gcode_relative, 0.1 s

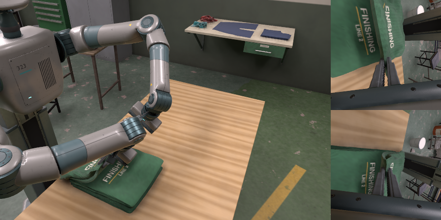R 506 -106 185, -57 0 -82, -82 0 57, 8. L 504 84 185, -57 0 -82, -82 0 57, 8. Base. Camera 990 -577 872, -36 74 -57, 90 44 1

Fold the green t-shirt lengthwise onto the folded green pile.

T1 G91 G1 X5.6 Y-0.2 Z-6.6 A0.0 B0.0 C0.0 S5.0
T2 G91 G1 X6.0 Y0.0 Z-6.0 A0.0 B0.0 C0.0 S4.5
